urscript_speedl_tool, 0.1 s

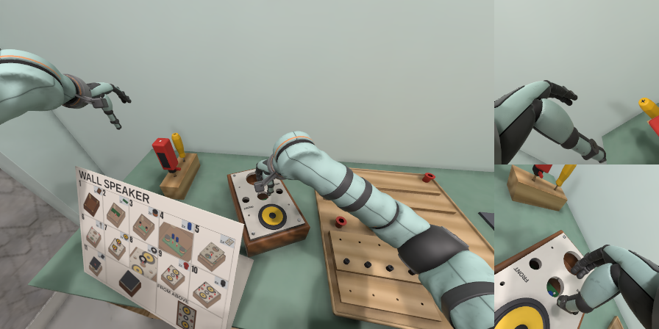R 38 386 334, 1 100 -2, -36 2 93, 39, tips 13 13 104, 18 64 105, 3 65 105. L -358 205 461, -2 93 38, 5 38 -92, 81, tips 13 8 104, 18 -86 105, 3 -87 105. Base. Head 9 29. Camera 522, -2 67 74, 100 3 0

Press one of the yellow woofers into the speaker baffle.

speedl(in_tool([-0.035, 0.222, 0.015, 0.00, 0.00, 0.00]), a=5) # right
rq_move(157) # right
set_thumb([0.000, 0.014, 0.000]) # right
set_index([0.000, -0.016, 0.000]) # right
set_middle([0.000, -0.016, 0.000]) # right
speedl(in_tool([0.000, 0.000, 0.000, 0.00, 0.00, 0.00]), a=5) # left
rq_move(0) # left
set_thumb([0.000, 0.000, 0.000]) # left
set_index([0.000, 0.000, 0.000]) # left
set_middle([0.000, 0.000, 0.000]) # left
set_base([0.000, 0.000, 0.00])
set_head([0.00, 0.00])
